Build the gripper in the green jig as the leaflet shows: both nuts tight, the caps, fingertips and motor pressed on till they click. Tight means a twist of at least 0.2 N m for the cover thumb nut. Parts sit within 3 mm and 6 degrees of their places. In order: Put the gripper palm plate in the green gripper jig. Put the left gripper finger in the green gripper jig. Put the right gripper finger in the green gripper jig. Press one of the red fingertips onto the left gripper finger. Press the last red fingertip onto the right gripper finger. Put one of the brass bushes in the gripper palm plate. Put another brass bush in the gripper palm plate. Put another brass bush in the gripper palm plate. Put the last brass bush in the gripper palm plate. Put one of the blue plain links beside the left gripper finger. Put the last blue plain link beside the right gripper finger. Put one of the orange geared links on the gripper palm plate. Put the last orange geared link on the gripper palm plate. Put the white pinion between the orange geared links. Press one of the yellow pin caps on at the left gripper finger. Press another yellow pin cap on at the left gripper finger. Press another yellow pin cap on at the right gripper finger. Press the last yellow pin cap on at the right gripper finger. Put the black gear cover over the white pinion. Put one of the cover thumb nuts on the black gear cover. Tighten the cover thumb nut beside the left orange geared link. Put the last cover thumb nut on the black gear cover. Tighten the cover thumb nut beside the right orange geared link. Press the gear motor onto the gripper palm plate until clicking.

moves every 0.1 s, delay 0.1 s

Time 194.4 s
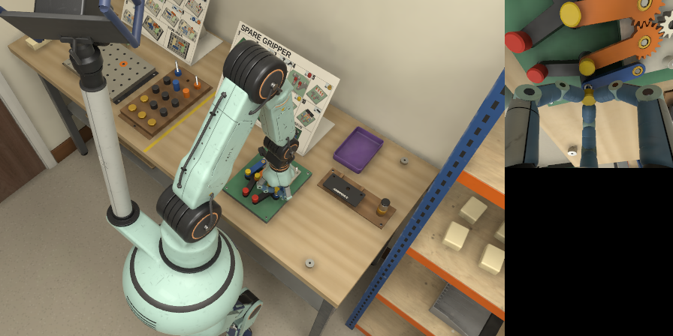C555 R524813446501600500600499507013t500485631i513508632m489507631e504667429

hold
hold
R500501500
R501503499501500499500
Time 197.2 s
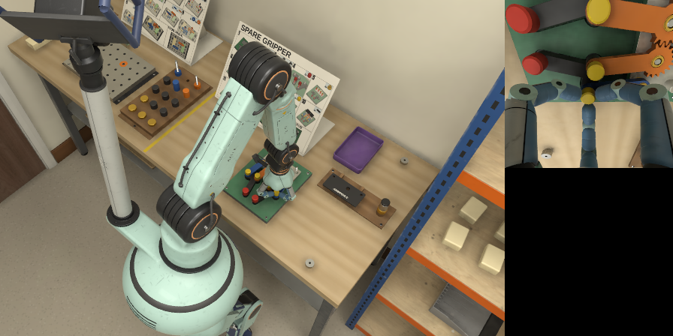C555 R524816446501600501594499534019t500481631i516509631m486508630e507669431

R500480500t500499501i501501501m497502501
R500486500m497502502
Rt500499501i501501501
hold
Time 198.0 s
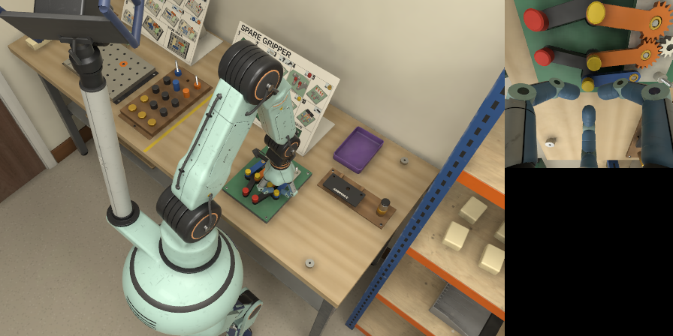C555 R525810446501600500594499534030t500477632i520511632m480511632e502665426

R517501502500496500500t500473514i523514513m477514513
R522500502500494500500i516509508m484509508
R528500502500493500500t500488504
R532501503500492500500t500495501
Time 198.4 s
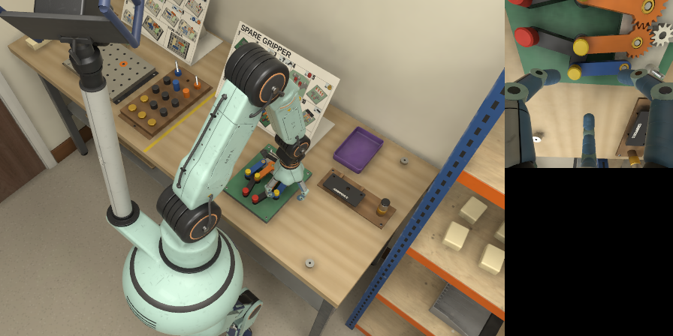C555 R533810447501600500591499541086t500449647i544526646m456525646e505666426

R535501503500491500500t500499499
R536500503500491500500
R536500504500491500500
R536500504500491499500
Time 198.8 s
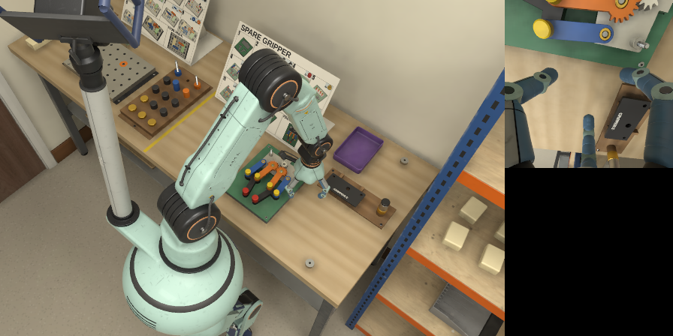C555 R548810448500600500585500553089t500448646i545526647m455526647e512670426

R537500503500491499500
R538501503500490500500
R537501504500490500500
R536501504500491499500
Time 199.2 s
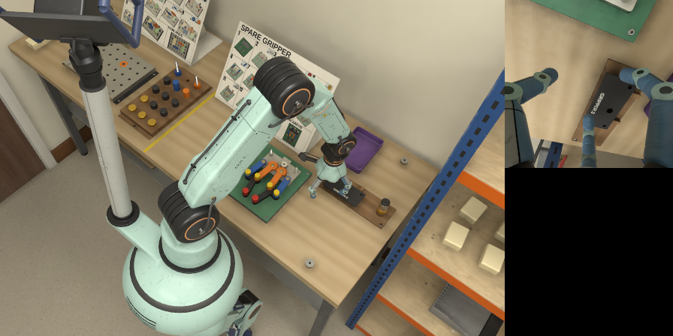C555 R564810449500600500576500565089t500448646i545526647m455526647e520675426

R535501503500492499500
R533501503500492499500
R528502503500493499500
R522504502500495500500
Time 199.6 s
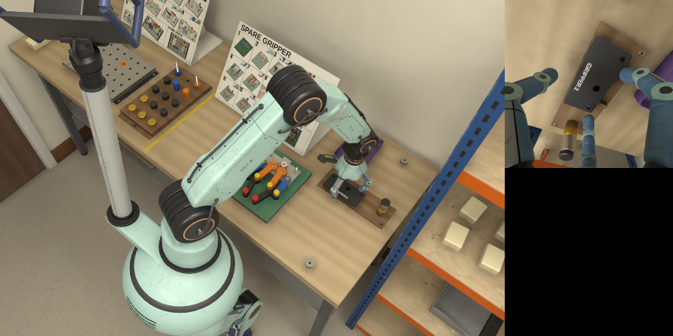C555 R579810451500600500567500574089t500448646i545526647m455526647e527682426

R514507501500497500500
R508508500
R503505500
hold
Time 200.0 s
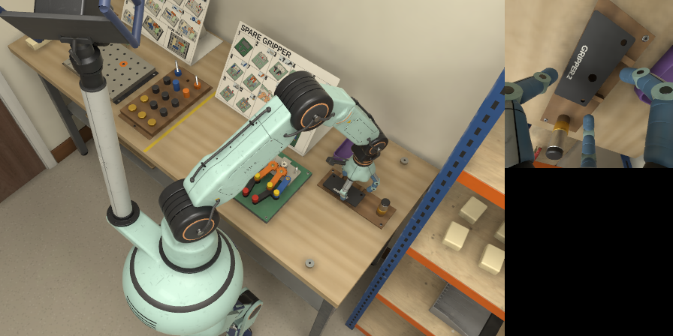C555 R585813451500600500564500577089t500448646i545526647m454526647e531686426

hold
hold
R499511501
R499521502
R499516502
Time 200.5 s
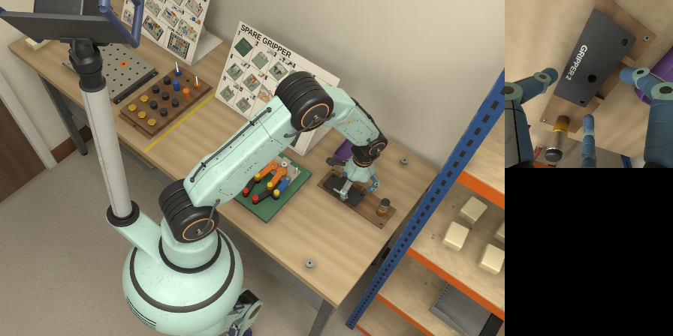C555 R585815451500600500564500577089t500448646i545526647m454526647e532688427

hold
R499501500i502501500
Ri503501500
Rt500506501i497497500m505497500
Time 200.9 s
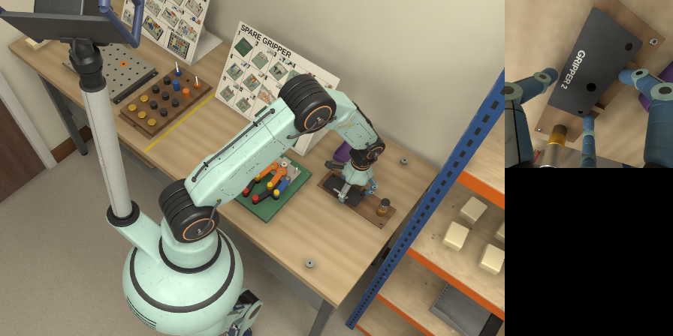C555 R584819452500600500564500576088t500448646i544526647m454526647e533690428

Rt500510498i496497500m509495497
R500501500t500505500i496497500
Rt500499500i496497500m499500500
Ri496497499
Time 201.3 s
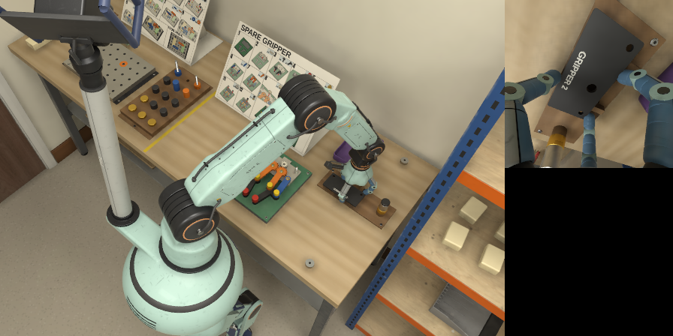C555 R584820452500600500564500576079t500452646i541525647m461524645e533690428

Ri496497498
Rt500503500i498498500m507495499
Rt500509499i492494499m515491497
Rt500514498i486491498m520488495
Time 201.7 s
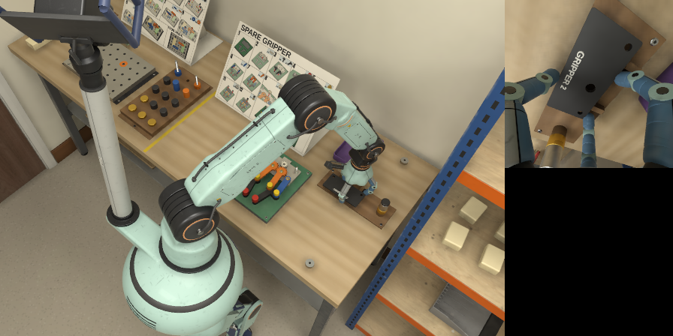C555 R584820452500600500564500576078t500450646i538523646m460523646e533690428

Rt500516498i484489497
Rt500518497m512490495
Ri493490497m510489495
R499498501t500516498i496489498m508489496
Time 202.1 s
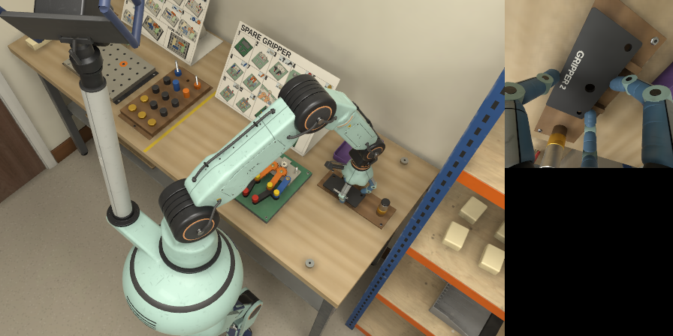C555 R585820452500600500565500576066t500451646i529522645m468521644e533690428

R499488501i496488498
R495475502
R481468508i496487497m506489497
R465468514i491492497m512491496
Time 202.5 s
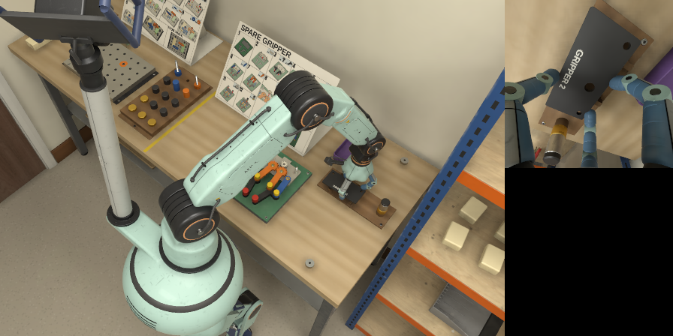C555 R583812453501600500565500576066t500450647i530520646m469520643e531687427

R451479520
R443491524
R441498525
R440499525i494491497m505490497
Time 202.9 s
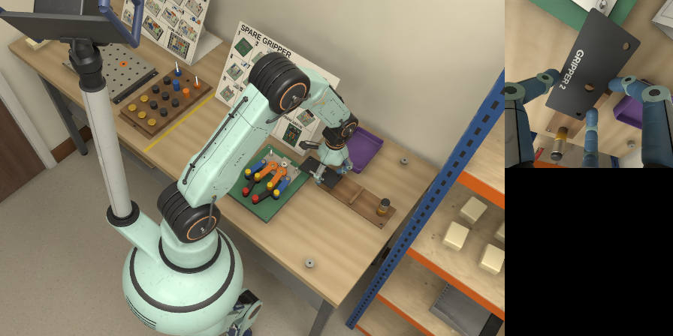C555 R561805462501600500565499576062t500450647i528521645m474521642e517676429

R444499523
R448500521
R460505516
R476509510i495490498m504490498
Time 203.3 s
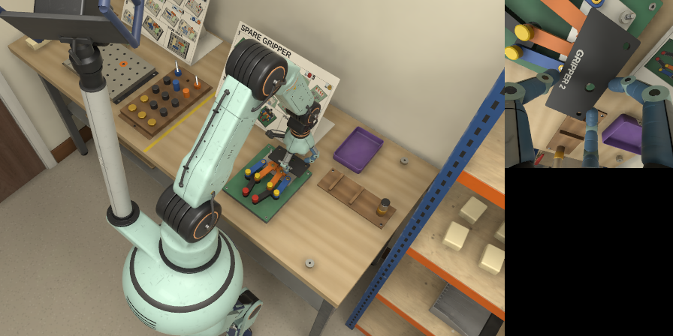C555 R537805471501600500564499576062t500450647i528521645m474520642e505671434

R489508505
R497504502
R500502500500500500500
hold
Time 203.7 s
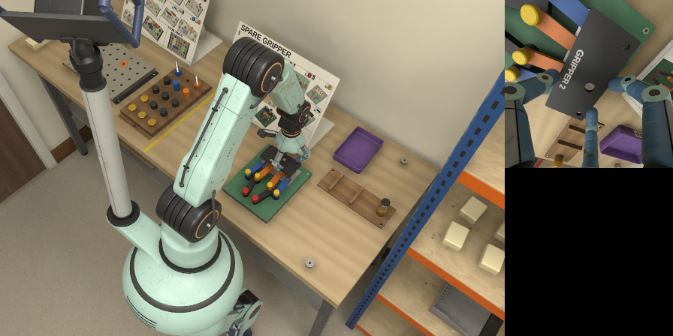C555 R533808473500600500565500576062t500450647i528521645m474520642e504671437

Ri495489498m504489498
hold
R501499500500500501500
R501499501501500504500
R501500502502500507500
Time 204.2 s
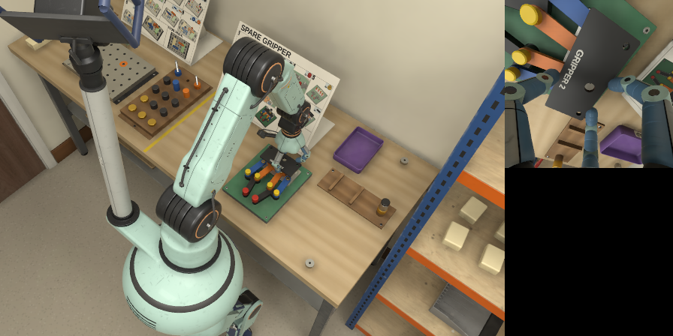C555 R533808473500600500564500576062t500450647i528521645m474520642e504672437

R501500501
Ri496488497m504488497
R500499500500500501500
hold
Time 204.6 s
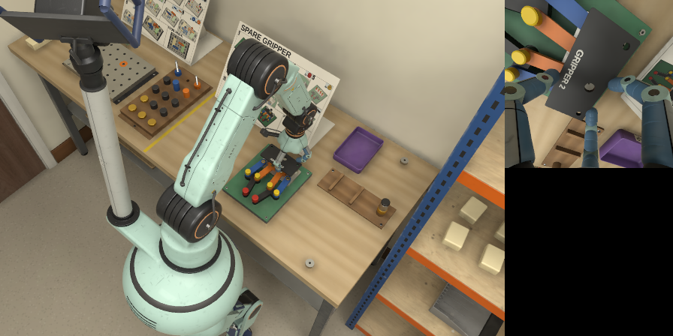C555 R533808474494600502564503577062t500450647i528520645m474520642e506673437

R500500500
hold
R500502500i497489498m503489497
R500503500500499499500
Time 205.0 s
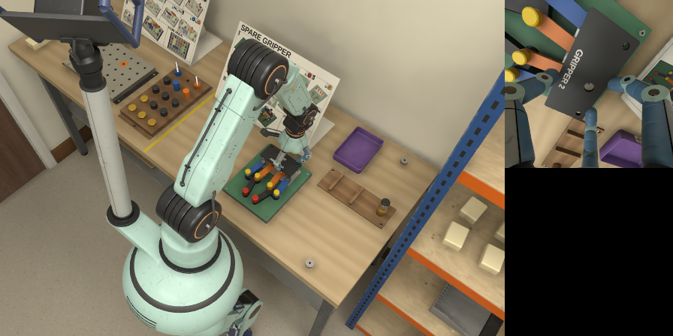C555 R533808474493600502564503576062t500450647i528520645m474519642e506673437

R500504500
R500505500
R500506500
R500505500
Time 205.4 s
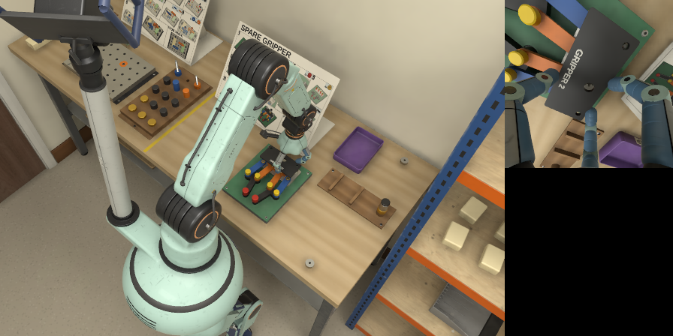C555 R533810474494600501564503577062t500450647i528520645m474519642e507674438

R500505500
R500505500t500518497i498489498m502489498
R500505500
R500505500
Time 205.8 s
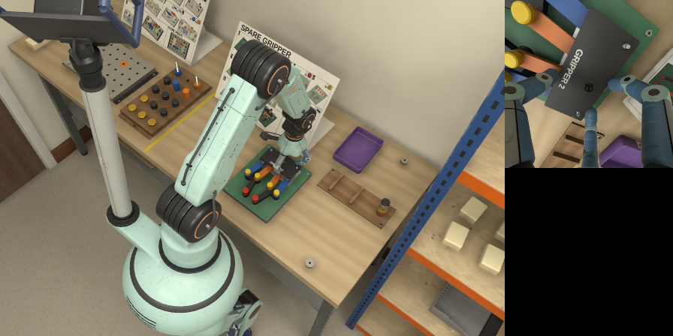C555 R533813474494600501564503577062t500449647i528520645m474519642e508675439

R500503500
hold
R500500500
hold
Rt500514498i498492498m501492499
Rt500505500i499497500m500497500
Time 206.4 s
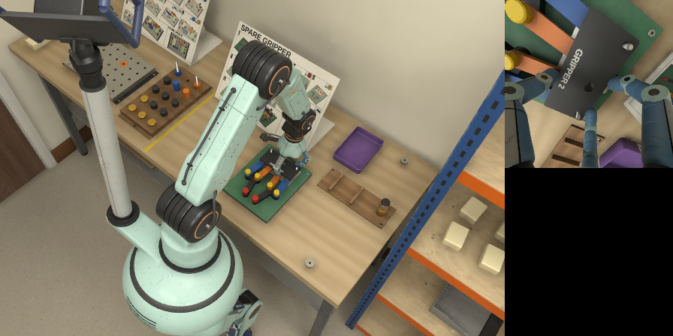C555 R533814474494600501564503577063t500449647i528519645m473519642e508676440

Rt500499500i501501501m499500501
Rt500497500i503502501m498501504
Rt500496500i504502501m496502504
hold
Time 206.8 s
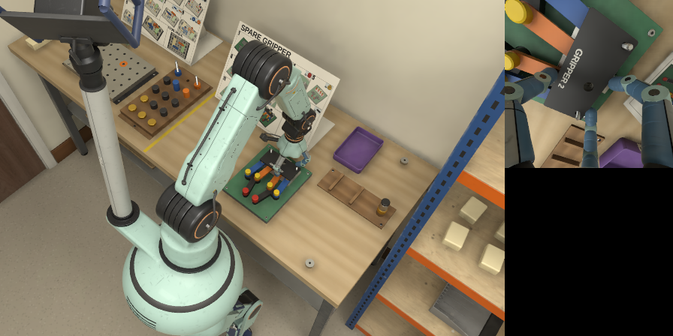C555 R533814474494600501564503577066t500447647i529521646m472520644e508676440

Ri504502501m497502501
Rt500503500i509503501m490504501
Ri510503500m488504500
Ri509502500m489503500
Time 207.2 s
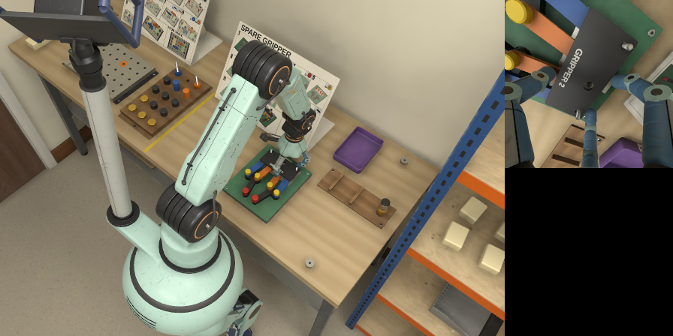C555 R533814474494600501564503577075t500445647i534523647m467523647e508676440

Ri506502500
Rt500501500i503501500
R500499500
R500490500500500498500
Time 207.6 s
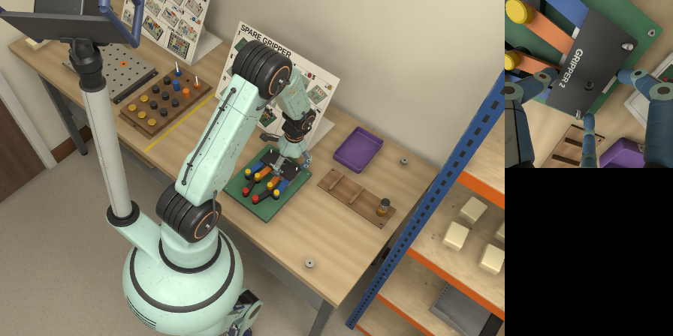C555 R533814474494600501564503577086t500447647i543526647m457525647e508676440

R500480500500500497500
R499472500499500496500i501500500
R499471500498500496500m499501500
R500481500
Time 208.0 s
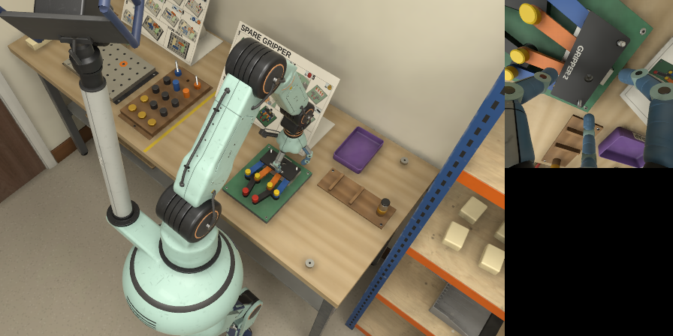C555 R533807474498600501564500577087t500447647i544526647m457525647e504671436

R500493500
Rm499500500
hold
R500500498t500506500i495497500m505497500
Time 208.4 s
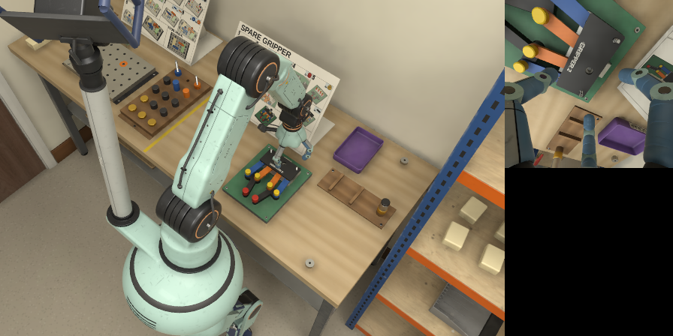C555 R533801474500600500564500577087t500448647i544526647m456526647e501668434

R502501488t500512496i490494494m510494495
R505501475t500512495m510494494
R507502459t500511491i489494488m511494489
R509502446t500512489i489494490m511494490
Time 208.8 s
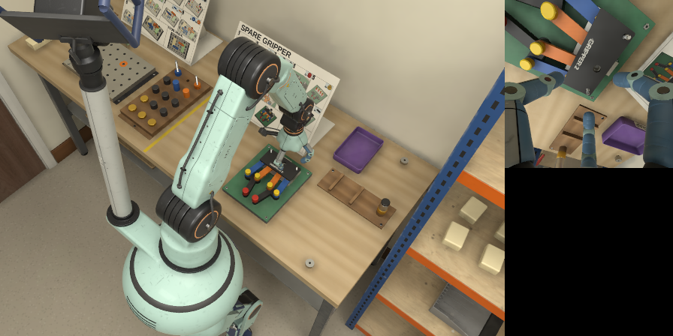C555 R534802469500600500564500577067t500458644i535521643m464521643e502667431

R510502439t500511491i490494492m510494492
R511503436t500508495i497498497m503498496
R511503437i497498499m502498499
R511503437t500502500m502499500
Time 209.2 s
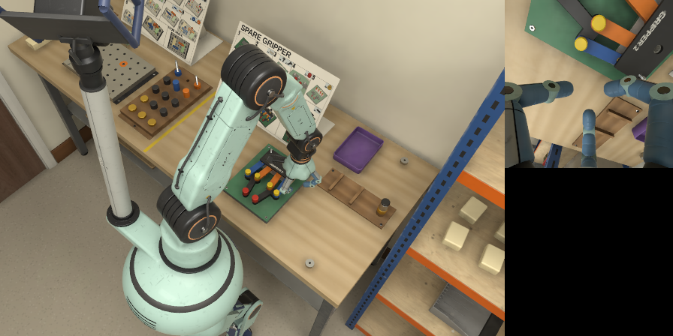C555 R539803443500600501564500577041t500472633i525514633m475514633e504663420

R511503437t500495504i495497498m505497498
R511503437t500494503i499499500m502499500
R512503435t500502499
R511506437
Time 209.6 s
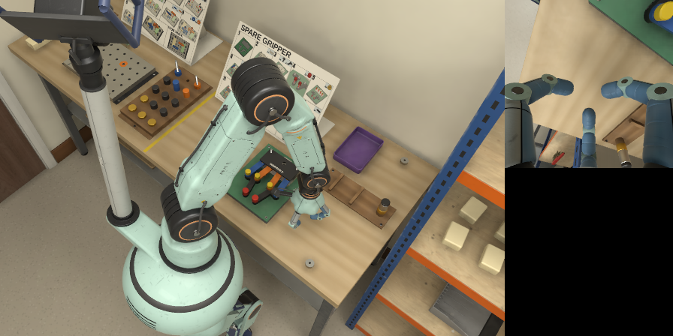C555 R544804415500600501564499577038t500469636i522513632m478513632e509662409

R509519446500500500500
R507530459
R505533475
R502528492
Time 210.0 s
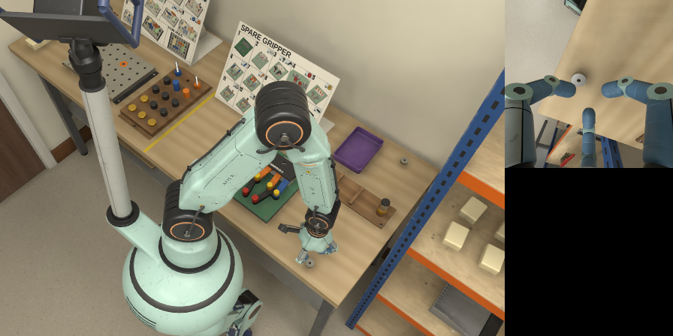C555 R548812392500600502564499577036t500474633i523513633m478513633e520667398

R500516499
R500505500499500499500
hold
hold
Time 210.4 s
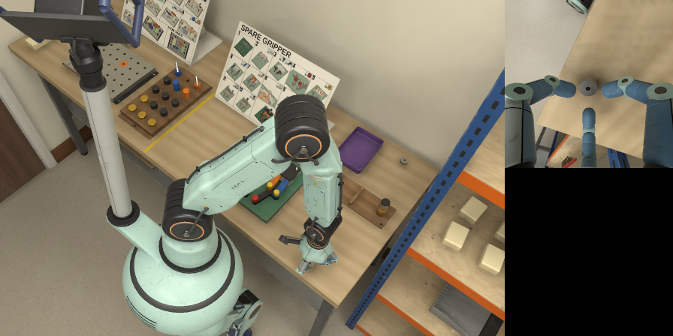C555 R548819389500600501564499577036t500474633i523513633m478513633e527672397

R499512500
R498521500
R499516500
R500505500
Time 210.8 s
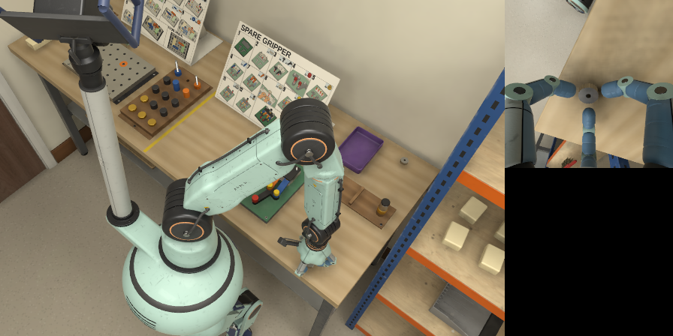C555 R548824389500600500564500577036t500474633i523513633m478513633e531676397

R499500500
hold
hold
Rt500506500i495497500m505497500
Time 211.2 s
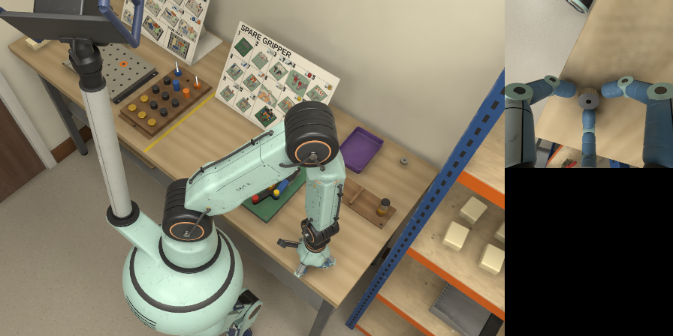C555 R548825389500600500564499577036t500474633i523513633m478513633e532677397

Rt500512500i490494500m510494500
hold
Rt500501499i496498498m504498498
Rt500503495i493496493m507496493
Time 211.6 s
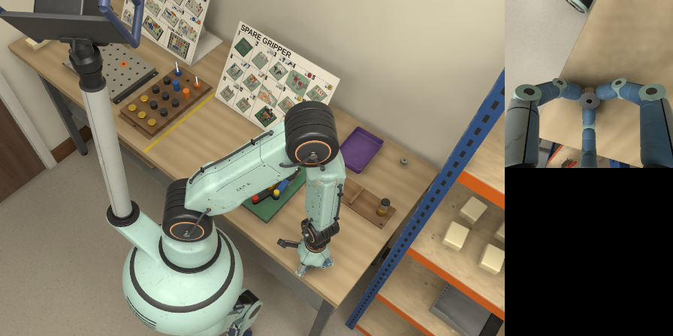C555 R548825389501600500564499577022t500482634i517509634m483510634e532677397

Rt500507493i488493489m512493489
R500498500
R500487500i489495493m511494493
R500475501500498500500
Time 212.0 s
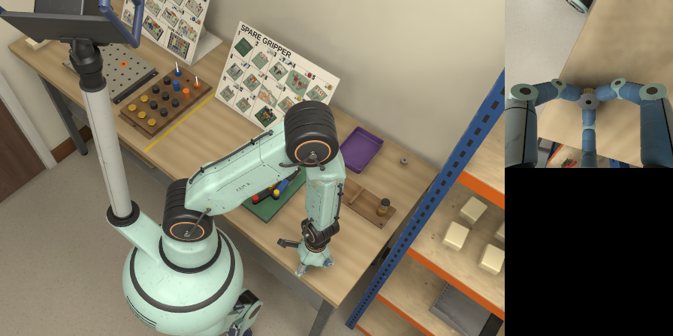C555 R548824389500600500564499577021t500481631i516508631m484509631e532677397

R498469506500489500500m511493493
R495468515500477500500i488495493
R491473532500465500500
R486481547500457501500
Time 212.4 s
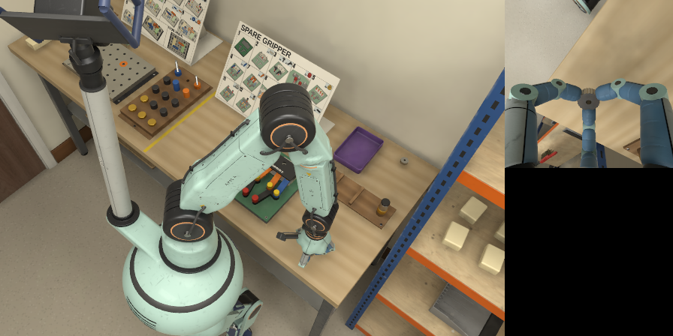C555 R547811394501600500543499590021t500481631i516508631m484509631e520667399

R484490556500452501500
R483496560500450500500
R484499561500451500500
R484499561501452501500
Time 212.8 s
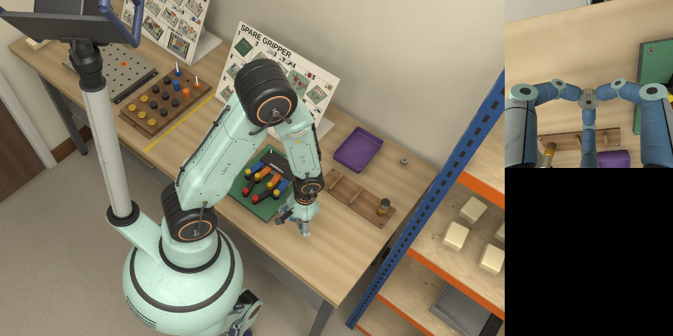C555 R539807419501600499473501596021t500481631i516508631m484509631e510663411

R483500560501452501500
R483500560501451501500
R483500561501451501500
R483500562501451501500
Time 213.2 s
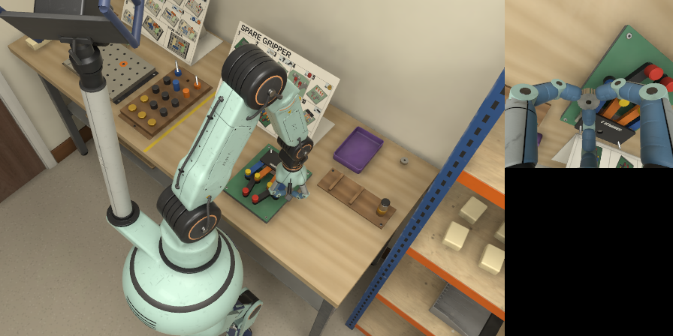C555 R532807445501600499415501553021t500481631i516508631m484509631e504664423

R483500562501451501500
R484500560501453501500
R484501557501455501500
R485502553501459501500
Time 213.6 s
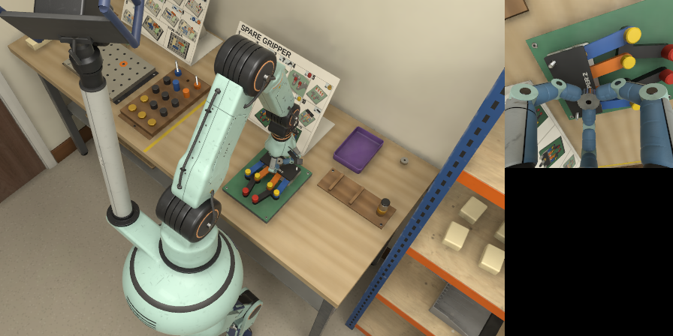C555 R524806471501600499401501483021t500481631i516508631m484509631e500668434

R490506537501473501500m510492492
R494510523501485501500
R497509510
R499505503
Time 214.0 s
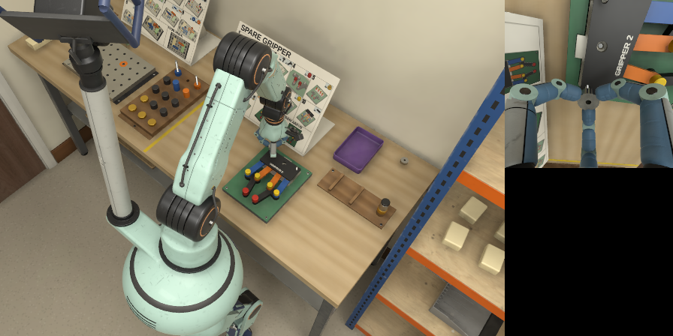C555 R520809486500600499414500449021t500481631i516508631m484509631e498673443

R500502500
hold
hold
R500500500
R499501500
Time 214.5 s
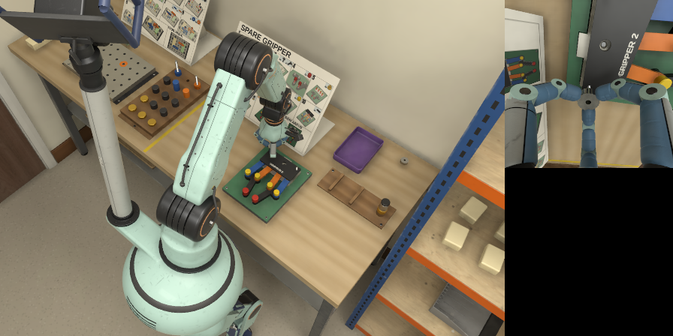C555 R520810486500600500413500450021t500481631i516508631m484509631e498674444

R499502501500498500500
R499503501500492500500
R500504500500485500500
R500504500500482500500
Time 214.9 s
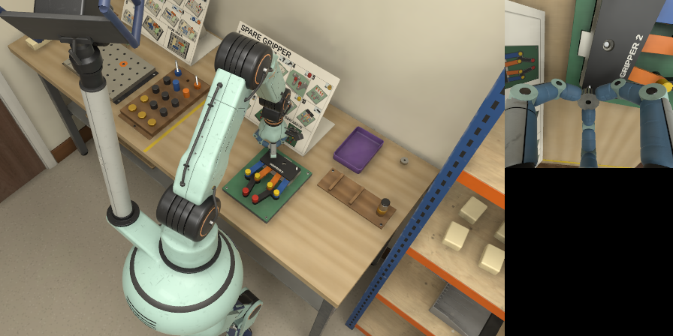C555 R520811486500600500418500443021t500481631i516508631m484509631e498675445

R500504500501483500500
R500504500501489500500
R500505500
R500505500
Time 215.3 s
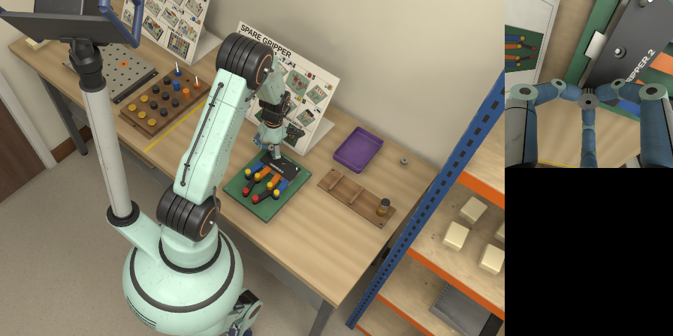C555 R520813486500600500431501427021t500481631i516508631m484509631e499676446

hold
hold
R500501500500517500500
R500502500500535500500i490495493m510492493
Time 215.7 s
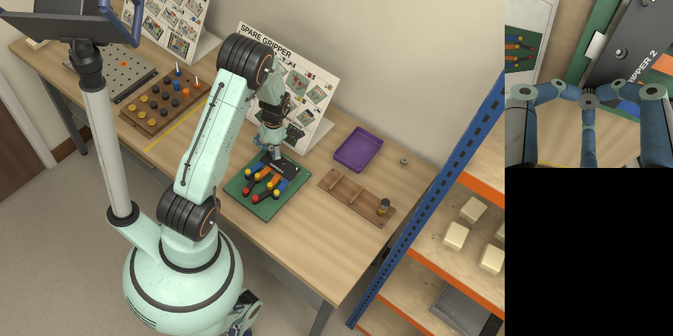C555 R520814486500600501429501430021t500481631i516508631m484509631e499676446

R500502500500546500500
R500502500500552500500
R501502500499554500500
R500502500499555500500t500506497i490495495m509493494
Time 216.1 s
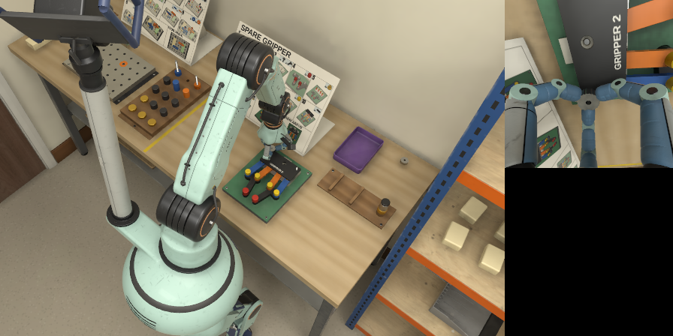C555 R520814486501600501400501492021t500481631i516508630m484508631e499676446

R500501500500556500500
R501501500500555500500i491496495
R501501500500555500500
R501501500500555500500
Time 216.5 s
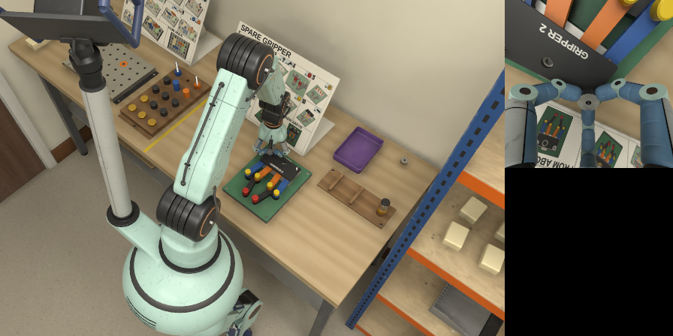C555 R520814486500600500427500568021t500481631i516508631m484508631e499676447

R501501500500556500500
R500501500500556500500
R500501499500555500500
R500501499500556500500
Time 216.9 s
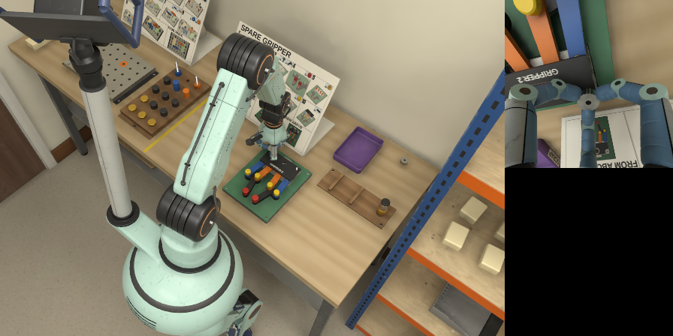C555 R520814486500600500500500600021t500481631i516508631m484508631e500677447

R500501500500555499500
R500501499500555499500
R500501499500555500500
R500501500500556500500
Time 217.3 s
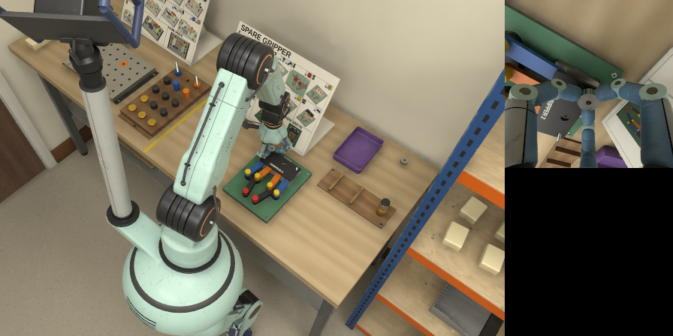C555 R520814486501600500574499567021t500481631i516508631m484508631e499676446

R500501500500555500500
R500501500500555500500
R500501500500554500500
R500501500500556500500
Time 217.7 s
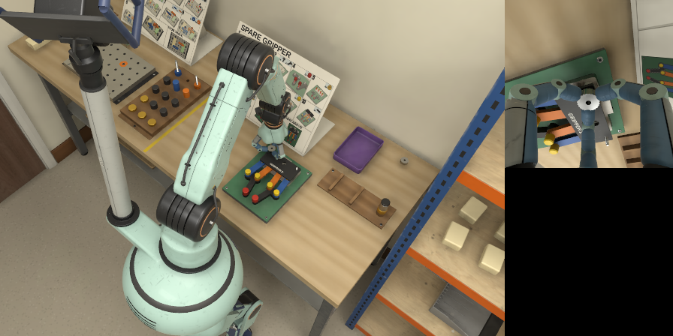C555 R520814486500600500600500492021t500481631i516508631m484508631e500677446

R500501500500556500500
R500501500500556500500
R500501500499554500500
R500501500499555500500
